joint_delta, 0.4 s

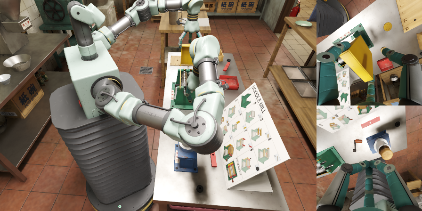R joints 120 65 -89 123 -114 134 4, 351 -318 312, 0 0 -100, -99 -14 0, 0, tips 0 -8 146, 6 5 147, -7 4 146. L joints 111 17 -103 54 -110 119 55, 622 153 296, 0 0 -100, 51 86 0, 95, tips 0 43 147, 57 -24 147, -58 -24 147. Torso joints 368. Base. Camera -22 -775 853, 30 66 -69, 90 -43 -3

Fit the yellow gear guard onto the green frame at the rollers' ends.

R500500500500500500499500t500502499i495498498m505498498 L436538525562494432568485t500500500i477505500m522504500 B500500500
